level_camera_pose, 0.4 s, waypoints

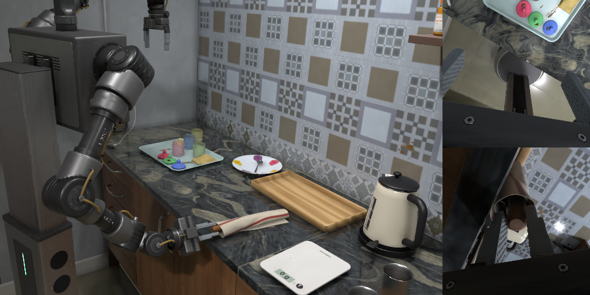R -1 696 1146, 85 5 53, -31 -76 58, 22. L -276 204 1839, 0 100 0, 80 0 -60, 110. Camera 724, 1 34 94, 100 -4 0
R500674537585505553469424558022 L431551710500600500580500440110

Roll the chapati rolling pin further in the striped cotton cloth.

R502674534585505552512401489017
